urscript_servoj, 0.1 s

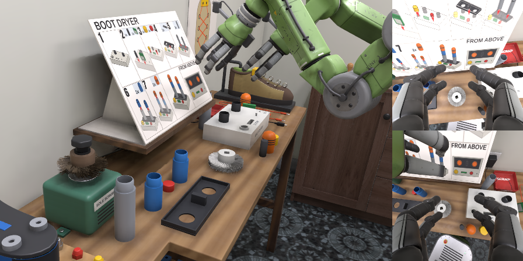R joints -43 -37 85 64 143 89 -100, 472 101 265, 56 29 -78, 45 -89 -1, 64, tips 18 -40 147, 18 40 147, -18 40 147, -18 -40 147. L joints -1 -2 21 118 126 128 -127, 540 211 281, 57 12 -81, 20 -98 -1, 44, tips 18 30 146, 18 -30 146, -18 -30 146, -18 30 147. Torso joints 774. Base. Camera -88 995 492, 60 -71 -38, -75 -66 7
servoj([-0.7579, -0.6493, 1.4835, 1.1207, 2.4966, 1.5498, -1.7422]) # right
rq_move(126) # right
set_thumb([0.018, -0.040, 0.147]) # right
set_index([0.018, 0.040, 0.147]) # right
set_middle([-0.018, 0.040, 0.147]) # right
set_ring([-0.018, -0.040, 0.147]) # right
servoj([-0.0227, -0.0379, 0.3706, 2.0640, 2.2070, 2.2380, -2.2229]) # left
rq_move(166) # left
set_thumb([0.018, 0.030, 0.146]) # left
set_index([0.018, -0.030, 0.146]) # left
set_middle([-0.018, -0.030, 0.146]) # left
set_ring([-0.018, 0.030, 0.147]) # left
set_torso([0.774])
set_base([0.000, 0.000, 0.0000])

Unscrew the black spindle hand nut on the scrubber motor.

servoj([-0.7690, -0.6363, 1.4816, 1.1083, 2.4848, 1.5535, -1.7344]) # right
rq_move(125) # right
servoj([-0.0070, -0.0391, 0.3682, 2.0666, 2.2234, 2.2340, -2.2276]) # left
rq_move(165) # left
set_thumb([0.018, 0.029, 0.146]) # left
set_index([0.018, -0.030, 0.147]) # left
set_middle([-0.018, -0.030, 0.147]) # left
set_base([-0.001, 0.038, 0.0828])
